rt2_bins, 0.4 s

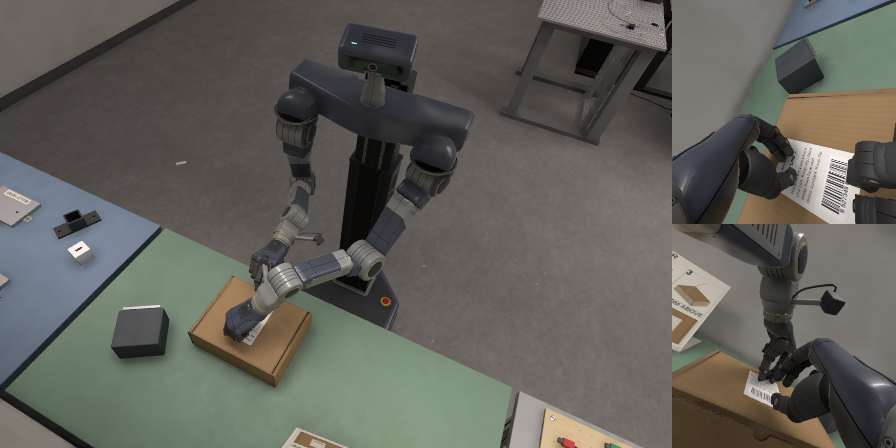R 496 -80 131, 72 11 -68, 69 -6 72, 14, tips 15 32 124, 23 61 125, 6 61 125, -10 40 66, -21 39 59. L 610 -80 99, 1 -1 -100, -71 71 -1, 15, tips 15 -33 124, 23 -62 125, 6 -62 125, -10 -40 66, -21 -39 60. Base. Camera 1011 306 1174, -61 -23 -76, -43 90 7

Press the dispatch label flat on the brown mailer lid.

0 129 128 128 128 128 128 219 128 128 128 128 128 128 128 128 128 128 128 128 128 128 128 128 128 128 128 128 128 204 128 130 128 128 128 128 128 128 128 128 128 128 128 128 128 128 128 128
